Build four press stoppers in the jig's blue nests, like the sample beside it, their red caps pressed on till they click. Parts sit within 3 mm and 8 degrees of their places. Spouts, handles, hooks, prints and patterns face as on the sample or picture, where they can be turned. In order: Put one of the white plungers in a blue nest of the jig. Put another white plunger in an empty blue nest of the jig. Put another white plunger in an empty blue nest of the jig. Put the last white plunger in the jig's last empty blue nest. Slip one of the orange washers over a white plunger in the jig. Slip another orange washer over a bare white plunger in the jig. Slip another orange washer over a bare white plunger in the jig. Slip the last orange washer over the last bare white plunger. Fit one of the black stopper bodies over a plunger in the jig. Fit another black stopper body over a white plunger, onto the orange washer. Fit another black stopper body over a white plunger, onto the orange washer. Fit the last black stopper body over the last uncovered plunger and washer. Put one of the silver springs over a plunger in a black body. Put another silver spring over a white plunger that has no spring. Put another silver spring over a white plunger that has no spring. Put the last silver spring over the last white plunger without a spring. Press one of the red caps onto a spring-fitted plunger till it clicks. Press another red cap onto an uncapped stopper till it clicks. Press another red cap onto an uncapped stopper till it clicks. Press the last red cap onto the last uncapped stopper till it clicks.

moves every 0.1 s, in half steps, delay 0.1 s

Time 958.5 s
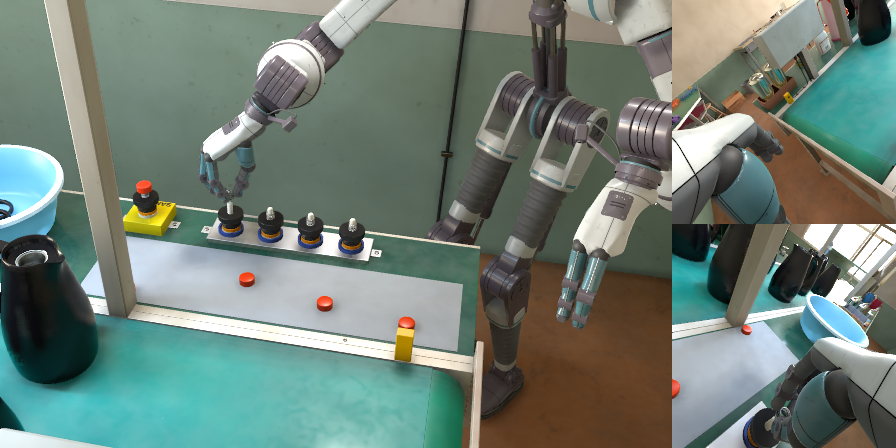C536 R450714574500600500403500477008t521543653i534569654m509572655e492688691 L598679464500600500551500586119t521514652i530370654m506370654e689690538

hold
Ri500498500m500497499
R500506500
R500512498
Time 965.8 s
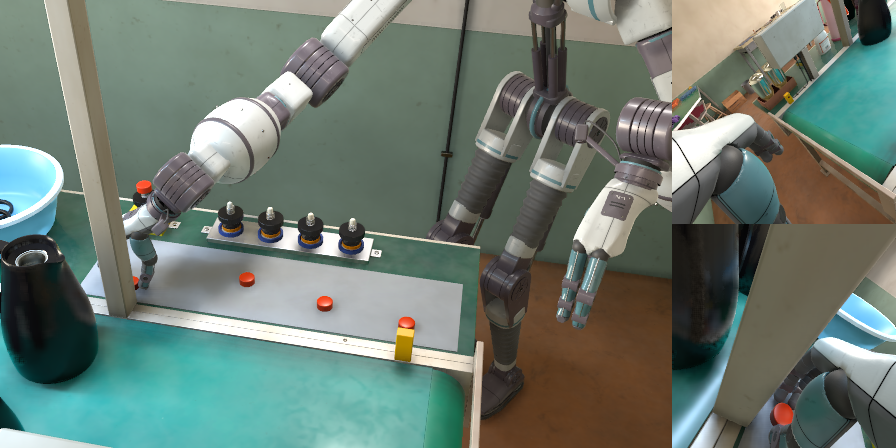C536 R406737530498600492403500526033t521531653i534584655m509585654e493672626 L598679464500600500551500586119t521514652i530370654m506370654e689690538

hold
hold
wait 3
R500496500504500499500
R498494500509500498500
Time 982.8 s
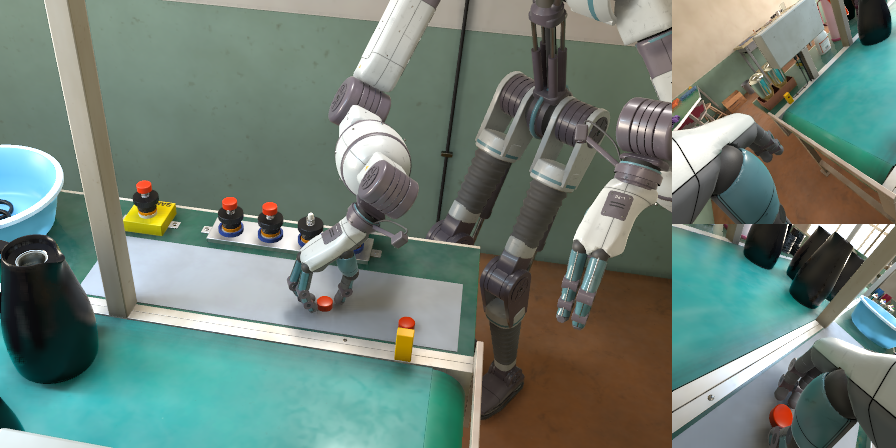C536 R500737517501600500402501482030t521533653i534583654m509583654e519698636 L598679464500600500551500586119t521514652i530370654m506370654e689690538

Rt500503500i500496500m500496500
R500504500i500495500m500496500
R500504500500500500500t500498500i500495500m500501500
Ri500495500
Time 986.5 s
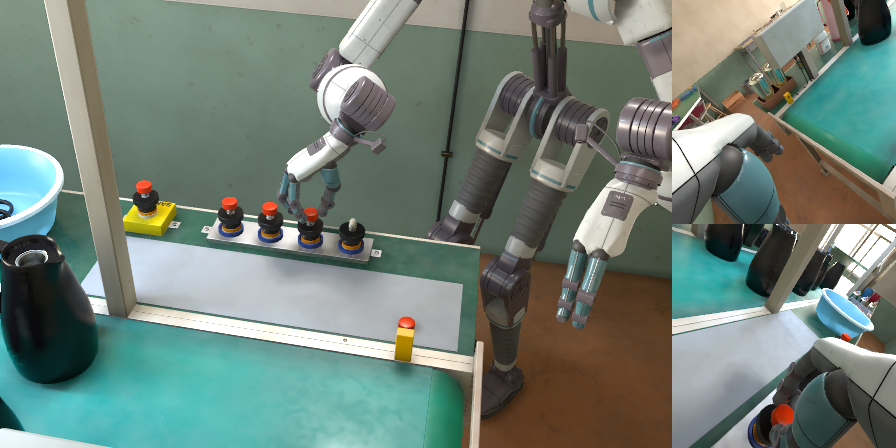C536 R492719565500600500402500480023t520534653i533576655m508579653e507700679 L598679464500600500551500586119t521514652i530370654m506370654e689690538

R500516500t502522494i498488496m500491497
R500518502t502522494
R500522502
Rt503522494
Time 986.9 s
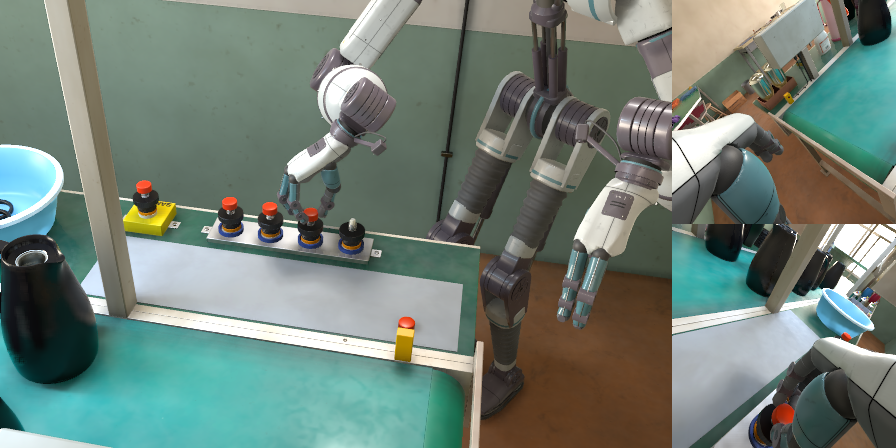C536 R492720565500600500402500480021t520535652i533575654m509579653e507700680 L598679464500600500551500586119t521514652i530370654m506370654e689690538

hold
hold
R500510502t502511498i499494499m500496499e495496503
R500502502t499500500i500499500m500499500
R498500500t500499500i500501500m500501500
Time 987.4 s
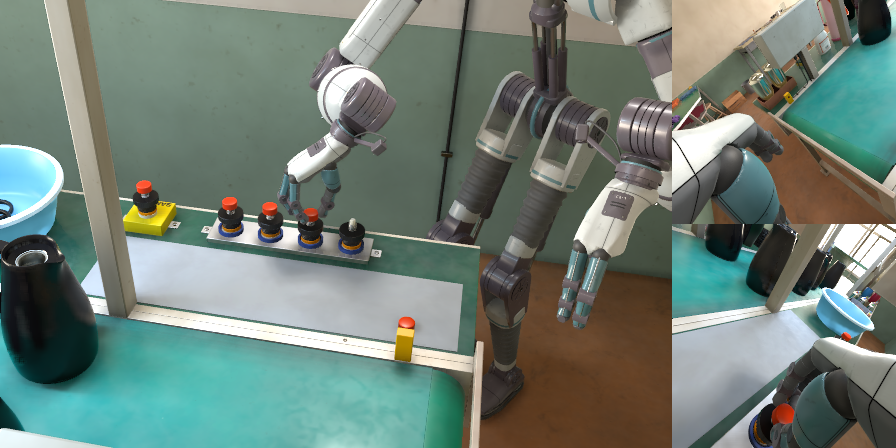C536 R492720565500600500402500480022t520535653i534575655m509579653e506700680 L598679464500600500551500586119t521514652i530370654m506370654e689690538

R498500500
R500500500t500500499i500501500m500501500
Ri500501500m500501500
Rt500497500i500504500m500504500
R500496500m500504500
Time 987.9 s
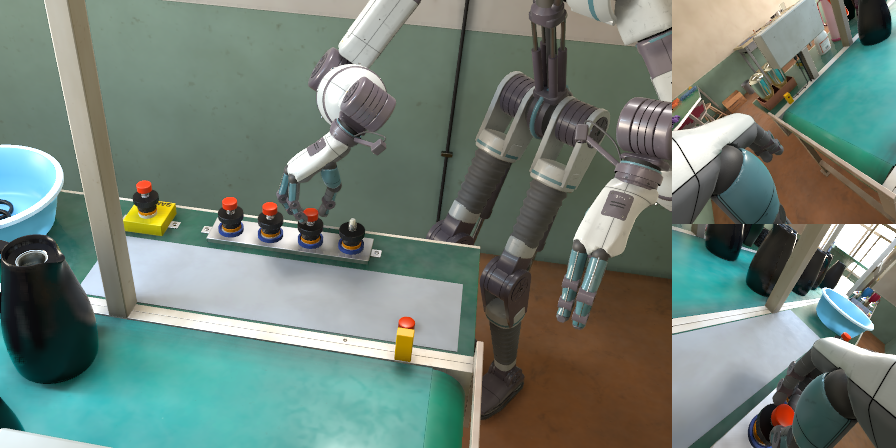C536 R492719565501600500402501480027t520533652i534577655m509581653e506700679 L598679464500600500551500586119t521514652i530370654m506370654e689690538

R503468496i499504499
R509442487500498500500t501499501i500504500
R531440459500496500500t501500501i500505500m500501501e492492437
R554460431500494500500e505496413
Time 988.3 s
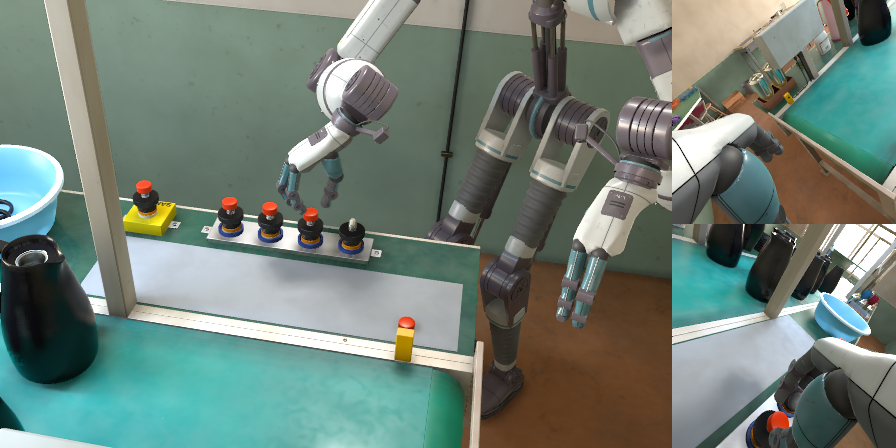C536 R495710561501600500402500479033t520530653i533583654m509585653e505699673 L598679464500600500551500586119t521514652i530370654m506370654e689690538

R568484414502492500500t501500500e519500404
R571502408502490500500t501500500e528502408
R571516410500490500500e535504417
R568524412498490500500e537504424
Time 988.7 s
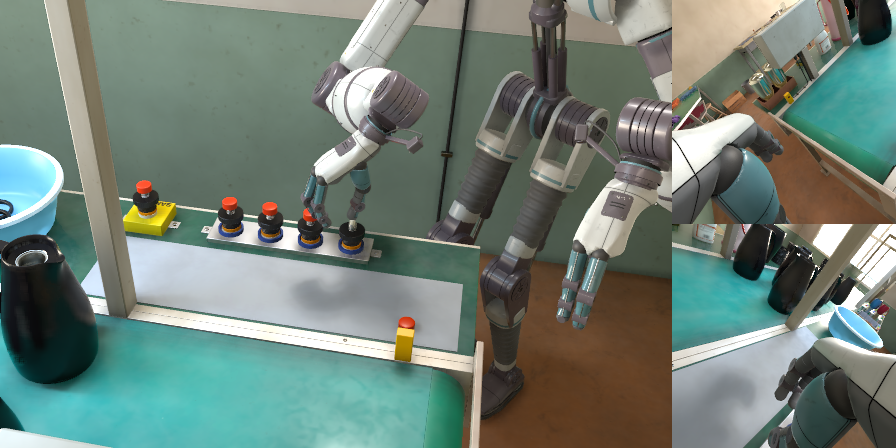C536 R510709543500600501404500473034t521530653i534585654m509585654e510699653 L598679464500600500551500586119t521514652i530370654m506370654e689690538

R568530414498492500500e541502429
R568534414498492500500e542500431
R568536412498492500500e544498433
R566542413498492500500e547498438
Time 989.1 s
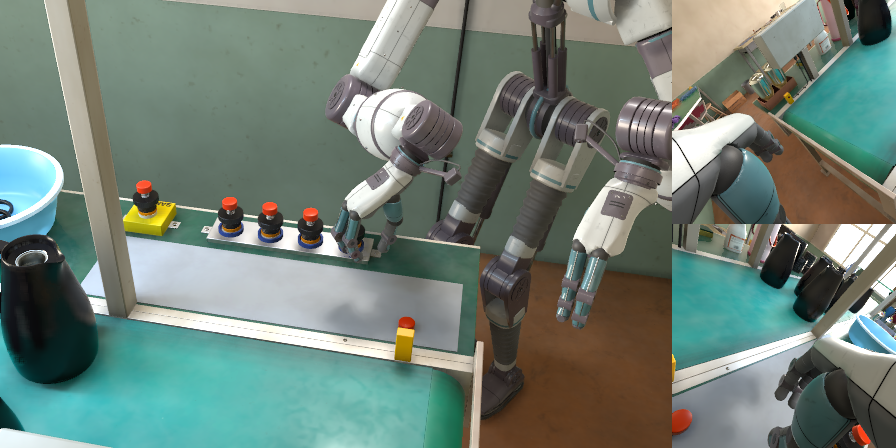C536 R524716524500600501406501467034t521530653i534585654m509585654e519699638 L598679464500600500551500586119t521514652i530370654m506370654e689690538

R565546417498492500500e548496442
R565550421498490500500e530486443
R554550435498492500500e500472449
R536546452e480466459
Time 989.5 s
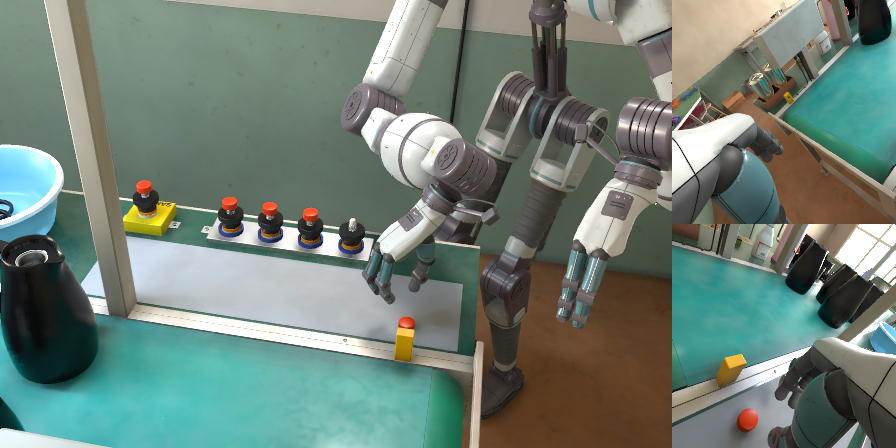C536 R538726508500600501408500461034t521530653i534585654m509585654e526695625 L598679464500600500551500586119t521514652i530370654m506370654e689690538

R517528475498498498500e482478478
R505512493498498498500
hold
hold
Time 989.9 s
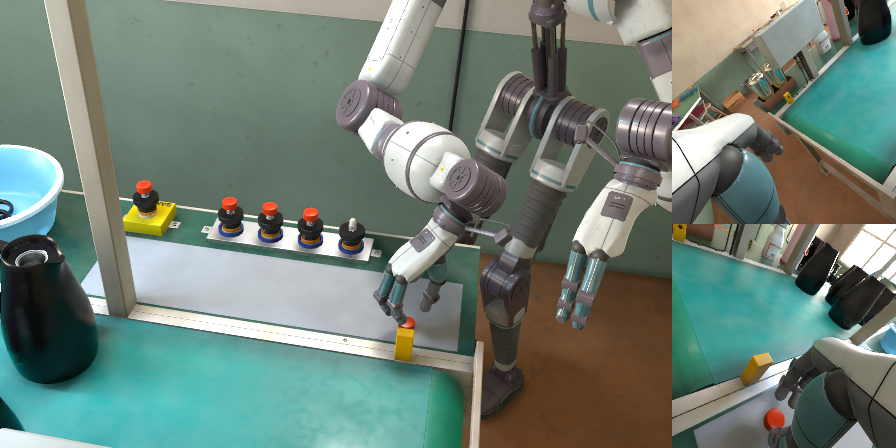C536 R540730505500600500408501460034t521530653i534585654m509585654e523692622 L598679464500600500551500586119t521514652i530370654m506370654e689690538

hold
hold
R498502500
hold
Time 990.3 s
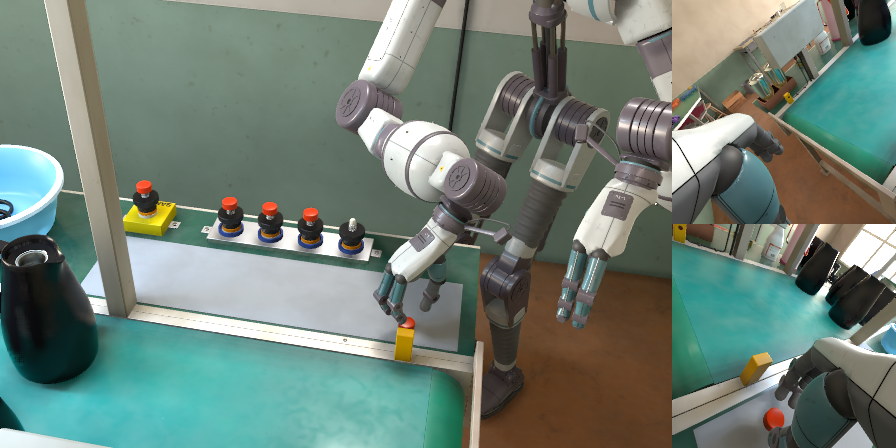C536 R540730505501600500408501460034t521530653i534585654m509585654e523692622 L598679464500600500551500586119t521514652i530370654m506370654e689690538

hold
hold
R496512497e492496498
R493524496e486490499
R495532497e480488498
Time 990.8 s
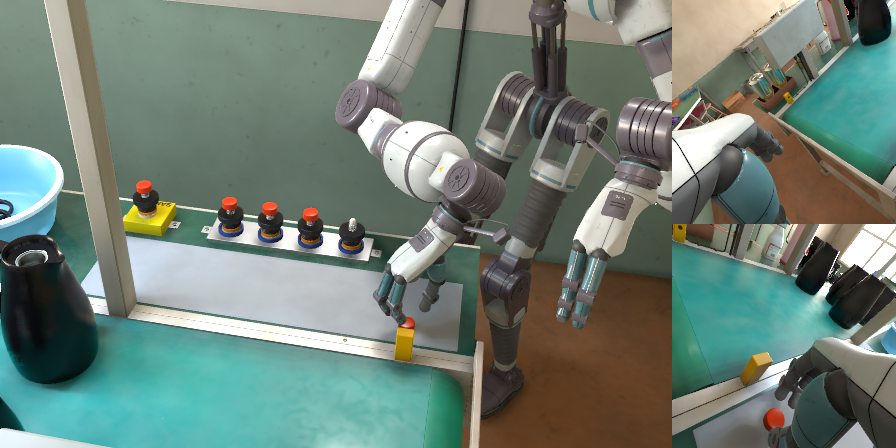C536 R539731504501600500408501460034t521530653i534585654m509585654e522692622 L598679464500600500551500586119t521514652i530370654m506370654e689690538

R498532498t500502500i500499500m500499500e488492500
R500526500t500505500i500496500m500496500
R500512500t500505500
Rt500505500i500496500m500496500
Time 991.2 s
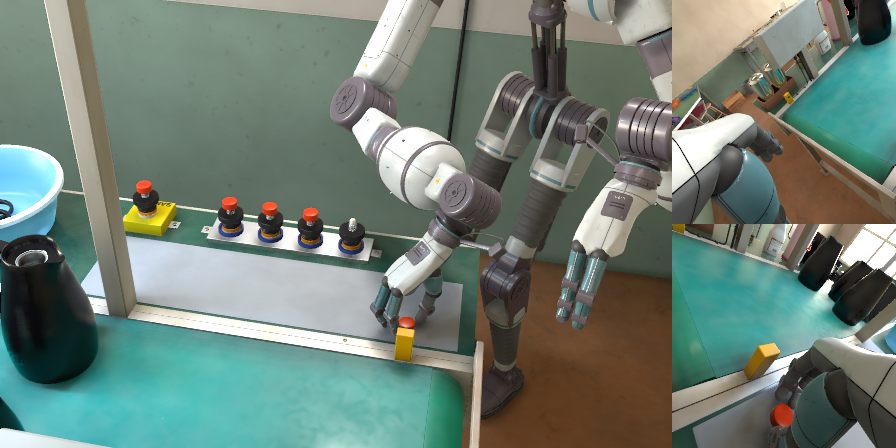C536 R539737504501600500408501461030t521533653i534583654m509583654e521691622 L598679464500600500551500586119t521514652i530370654m506370654e689690538

Rt500505500i500496500m500496500
Rt501500500i500496500m501500500
Rt500499500i500496500m500501500
Rt500502500i500501500m500499500
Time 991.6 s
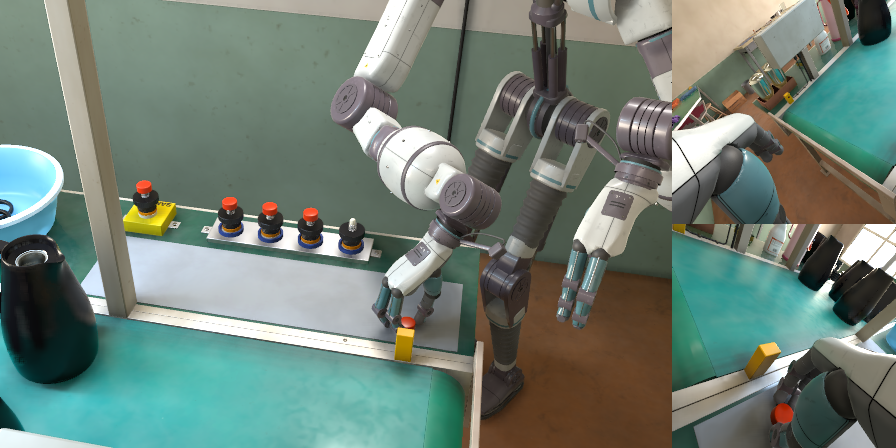C536 R539737504501600500408501460025t521534654i534579655m509581655e521691622 L598679464500600500551500586119t521514652i530370654m506370654e689690538

R500502500t500506499i500500499m500497500
R500496500t501510498i500498499m500495499
R500486502
R493464513
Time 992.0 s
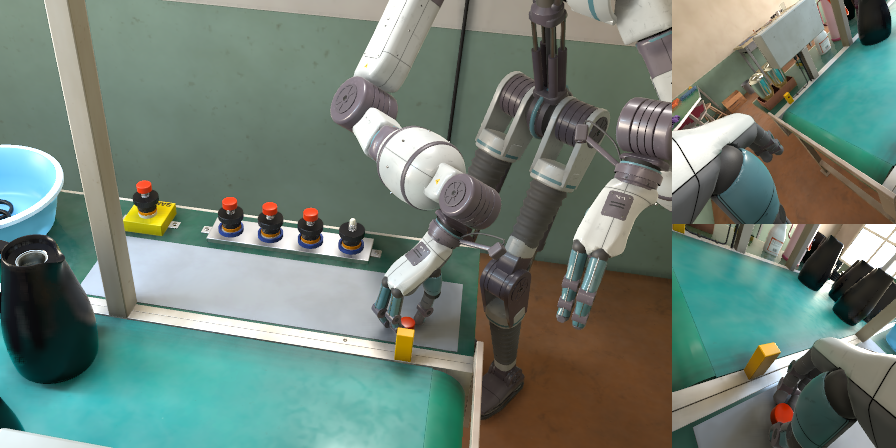C536 R539737504501600500408501460023t522536653i534579654m509581655e520691622 L598679464500600500551500586119t521514652i530370654m506370654e689690538

R486448530t500507498
R477442555e458496537
R469442573i499497499e449498553
R463446584e447500563
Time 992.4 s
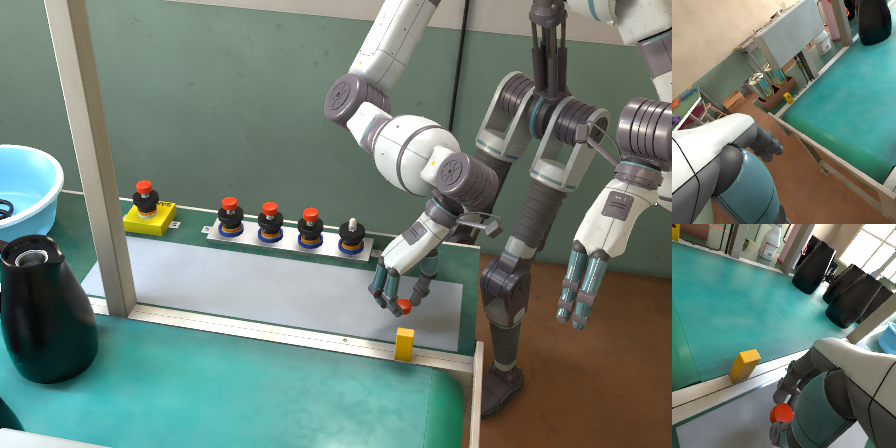C536 R535726512500600500408500460023t522537653i534579654m509581655e512690629 L598679464500600500551500586119t521514652i530370654m506370654e689690538

R462454590e450500570
R461460592e453500574
R459462592502498500500e454498577
R459468596e455496581
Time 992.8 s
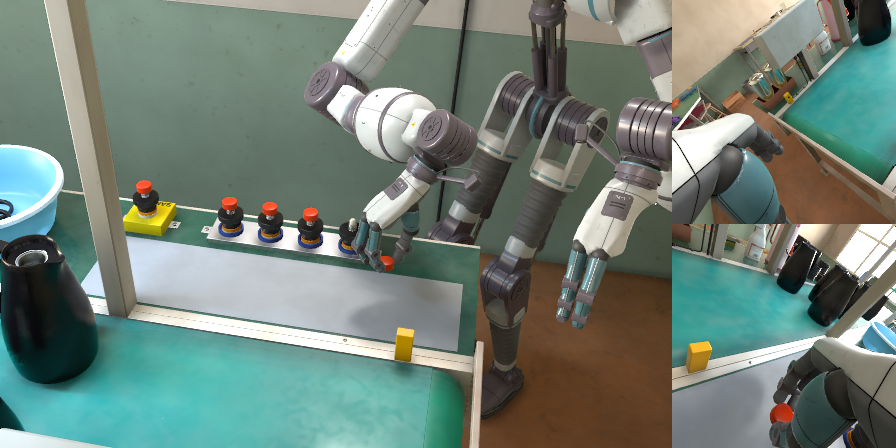C536 R527716531500600499408500460023t521537653i534579654m509581655e502690645 L598679464500600500551500586119t521514652i530370654m506370654e689690538

R458474598e459494586
R458480598e461492592
R461492594e467492595
R466510577e477494585
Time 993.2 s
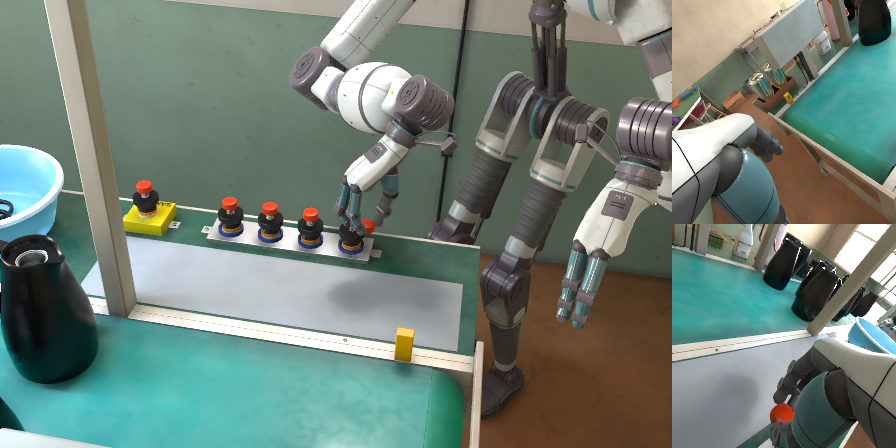C536 R518710551500600499409500459023t521537653i534579654m509581655e493689664 L598679464500600500551500586119t521514652i530370654m506370654e689690538

R477524555
R488522528
hold
hold
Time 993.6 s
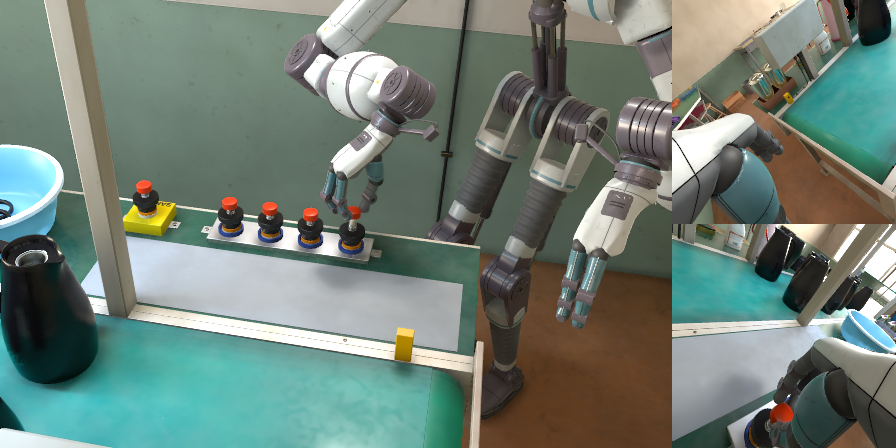C536 R514714561500600500409500460023t521537653i534579654m509581655e492689673 L598679464500600500551500586119t521514652i530370654m506370654e689690538

R500500500
hold
hold
hold
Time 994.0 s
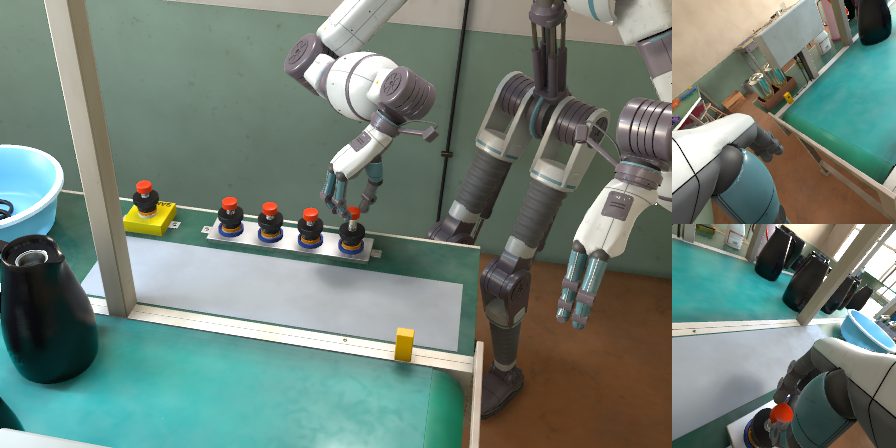C536 R514714561500600500409500460023t521537653i534579654m509581655e492689673 L598679464500600500551500586119t521514652i530370654m506370654e689690538

R500498500
hold
hold
hold
R500506502m500495498
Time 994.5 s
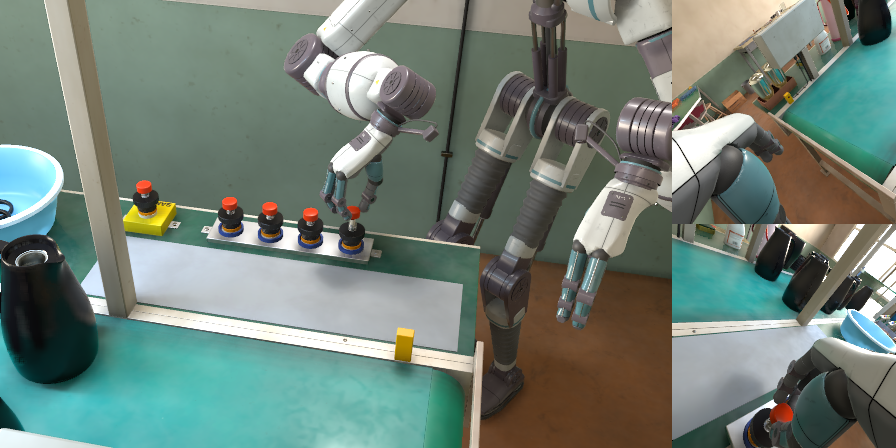C536 R514714561500600500409500460023t521537653i534579654m509581655e492689673 L598679464500600500551500586119t521514652i530370654m506370654e689690538

R500512502
R502516500
R502518500
R500518500
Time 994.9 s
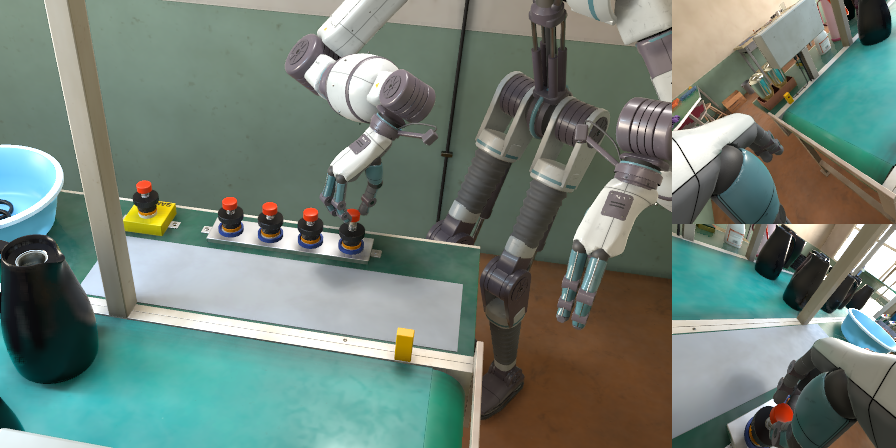C536 R514717561500600500409500460023t521536653i534578654m509580655e493689674 L598679464500600500551500586119t521514652i530370654m506370654e689690538

R500516500
R500512500
R500510500
hold
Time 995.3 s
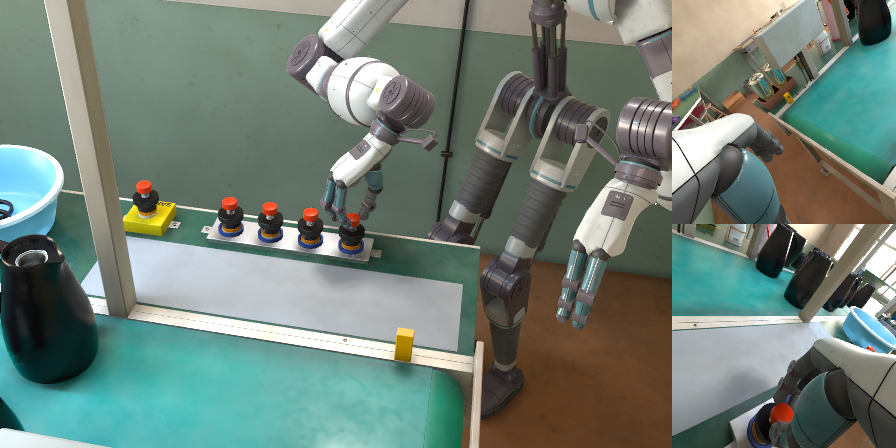C536 R514719561500600500409500460023t521536653i534578654m509580654e493690675 L598679464500600500551500586119t521514652i530370654m506370654e689690538

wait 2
R500510500t501512497i499495499m499493497
R500516500t502520495i499491498m499489496
R500520502t502523493i498490497m499488495
R500520502e499500506
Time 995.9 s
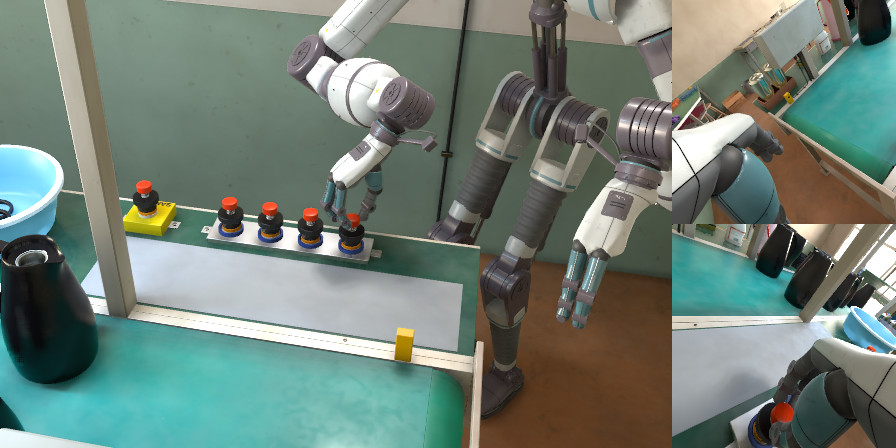C536 R514719561500600500409500460021t522537653i534577654m508580654e494690675 L598679464500600500551500586119t521514652i530370654m506370654e689690538

R500520502t502523493m500490497
hold
hold
R500510500t501512497i499495499m500494498
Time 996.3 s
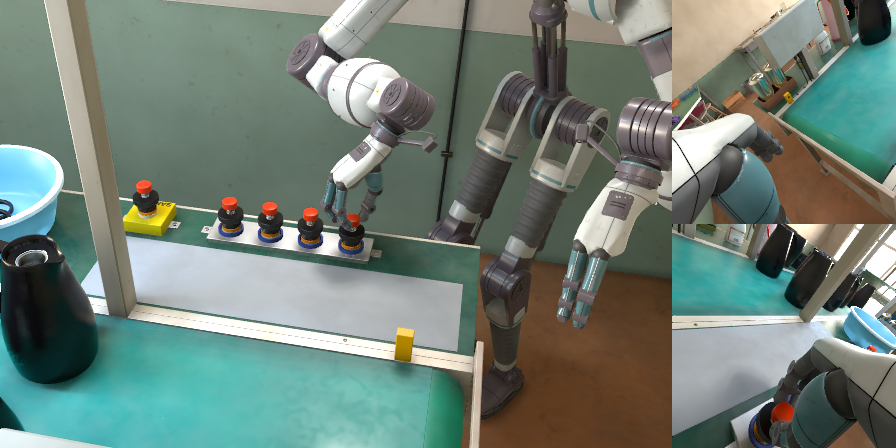C536 R514720561500600499409500460021t521538653i533578654m509580654e493690675 L598679464500600500551500586119t521514652i530370654m506370654e689690538

R500502500t500499500i500499500m500499500
R498498500i500501500m500500499
R498496502t500499500m500500499
Ri500501500m500501500
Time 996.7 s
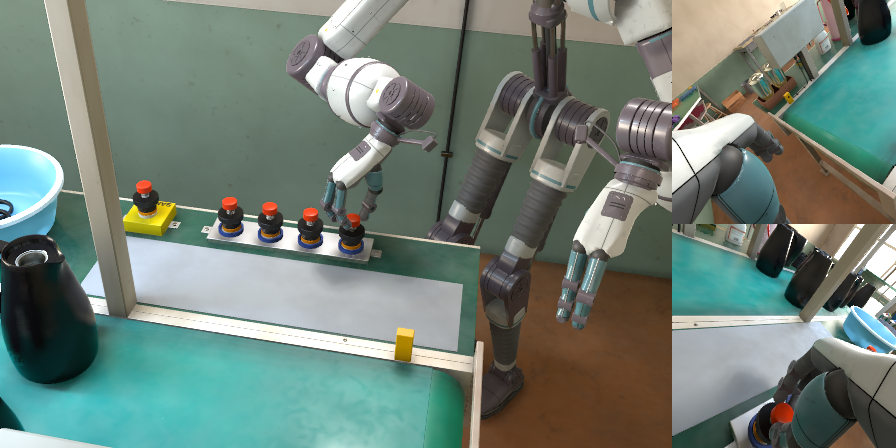C536 R514719561501600500409501460025t521535653i534579654m509581654e493690675 L598679464500600500551500586119t521514652i530370654m506370654e689690538

Rt500499500i500501500m500501500
Rt500495500i500505500m500505500
R500496498t500490500i500511500m500510500
R500474500t500487500i500513500m500513500
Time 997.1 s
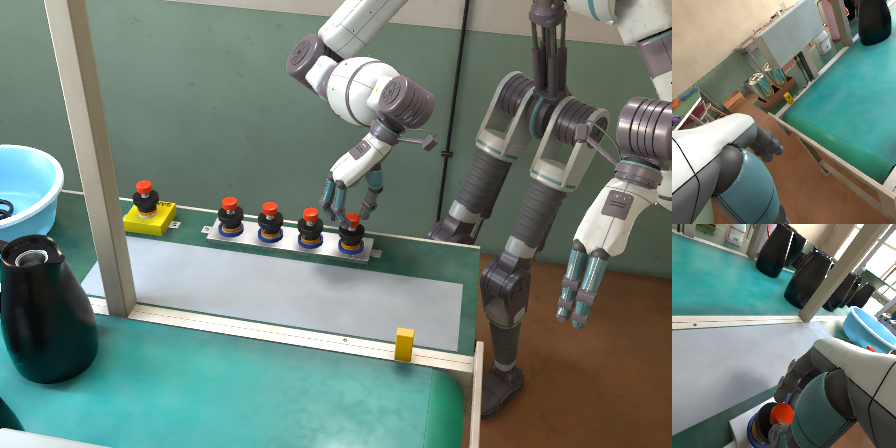C536 R514719561500600500409500460034t521531653i534584654m509586654e493690675 L598679464500600500551500586119t521514652i530370654m506370654e689690538

R502448500t500487500i500513500m500512500e487488483
R509426504t500488500i500511500m500511500e483482472
R517418507t500490500i500510500m500509500e482482466
R519434508e472470468
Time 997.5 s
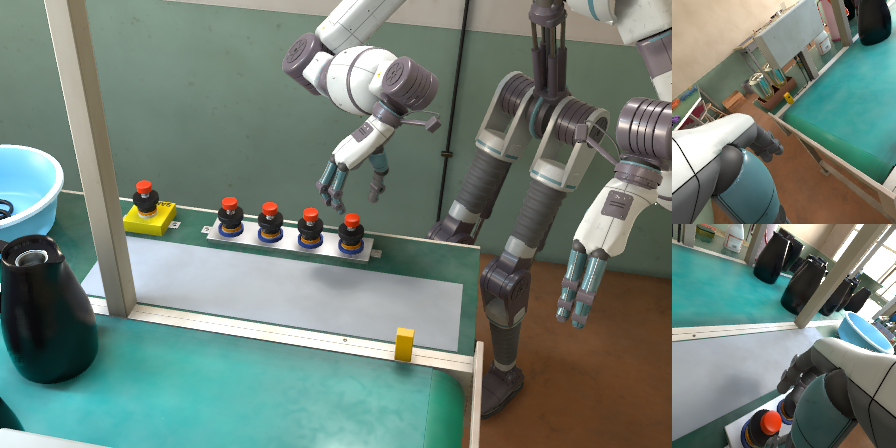C536 R516705562500600499409500460064t521516653i534600654m509601654e490687670 L598679464500600500551500586119t521514652i530370654m506370654e689690538

R521460506e447442469
R519474508e421406468
R516476509e423400468
R516476509e439414470
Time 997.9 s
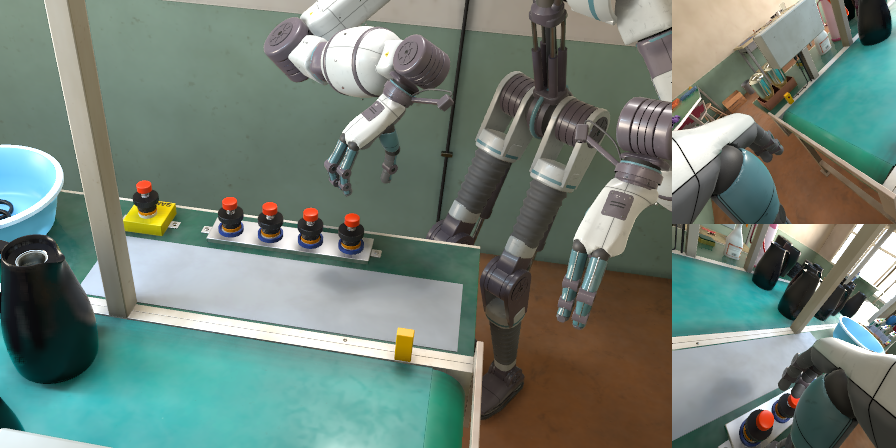C536 R520697564500600499409499460070t521513653i534603654m509604654e477671663 L598679464500600500551500586119t521514652i530370654m506370654e689690538

R518476510e451424468
R522468511e450410462
R524458511e452396456
R517468507e468422467
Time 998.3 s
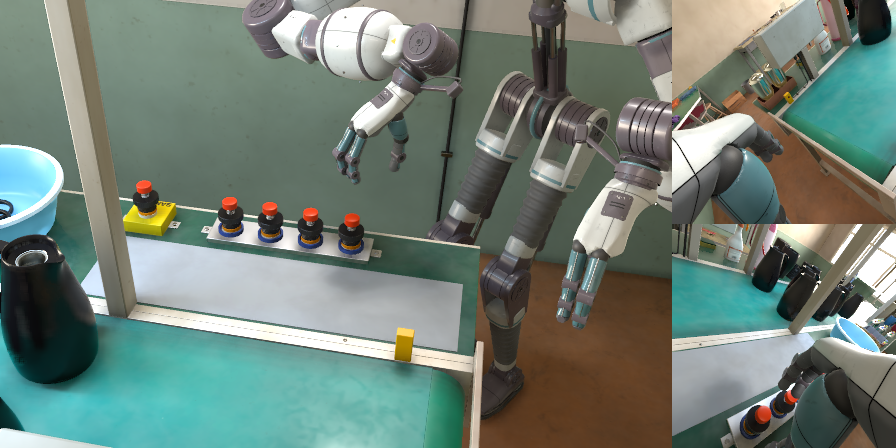C536 R524690566500600499409499460070t521513653i534603654m509604654e467652655 L598679464500600500551500586119t521514652i530370654m506370654e689690538

R507488504
hold
hold
hold
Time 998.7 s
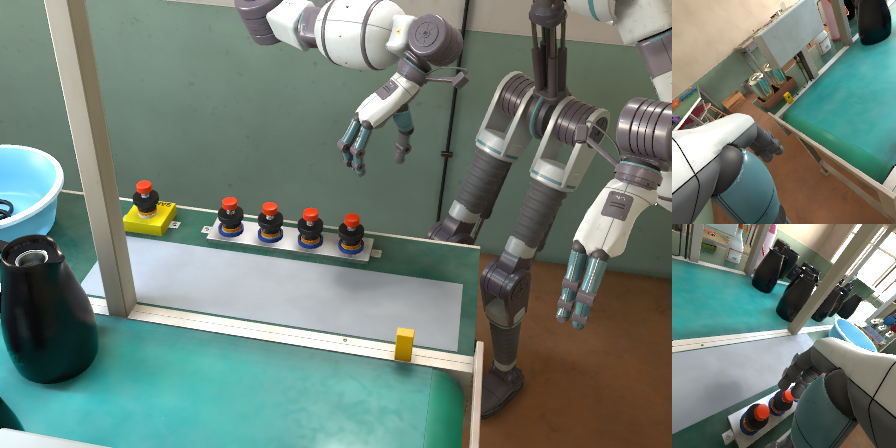C536 R525689566500600500408500460070t521513653i534603654m509604654e466648653 L598679464500600500551500586119t521514652i530370654m506370654e689690538

hold
hold
R500500498
hold
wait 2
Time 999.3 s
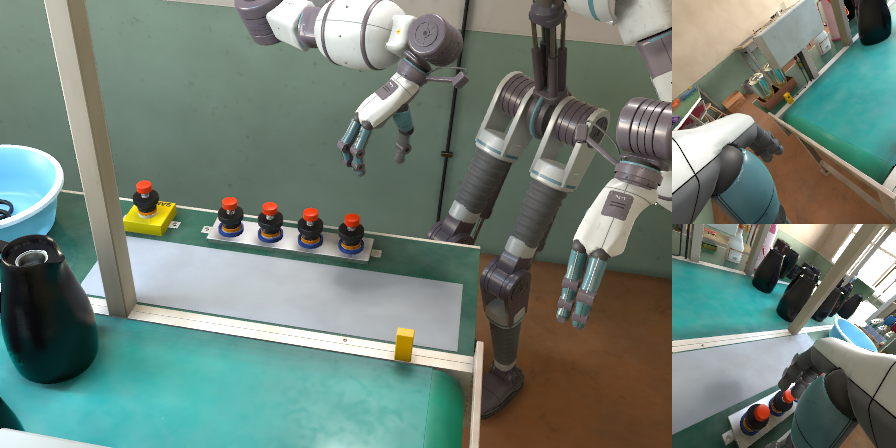C536 R525689566500600500408500460070t521513653i534603654m509604654e466648653 L598679464500600500551500586119t521514652i530370654m506370654e689690538

hold
hold
hold
hold
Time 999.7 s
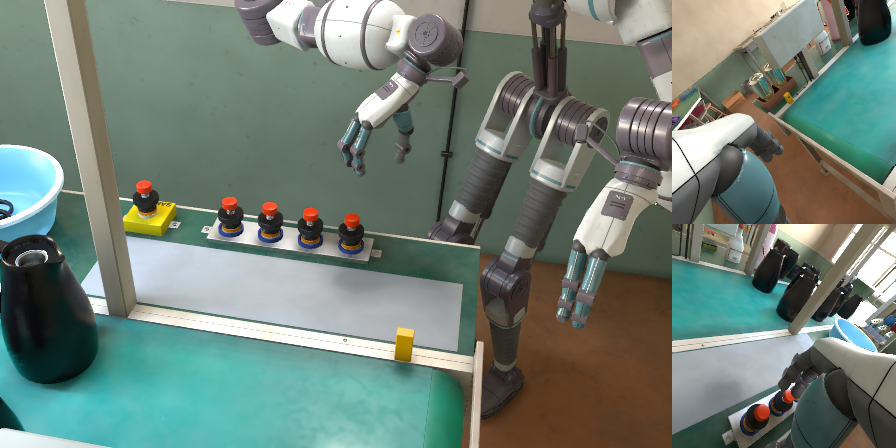C536 R525689566500600500408500460070t521513653i534603654m509604654e466648653 L598679464500600500551500586119t521514652i530370654m506370654e689690538

hold
hold
hold
hold
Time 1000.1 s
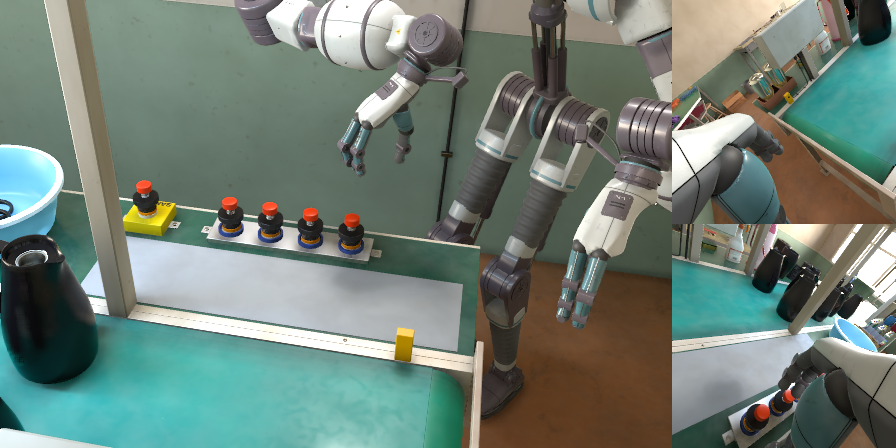C536 R525689566500600500408500460070t521513653i534603654m509604654e466648653 L598679464500600500551500586119t521514652i530370654m506370654e689690538

done
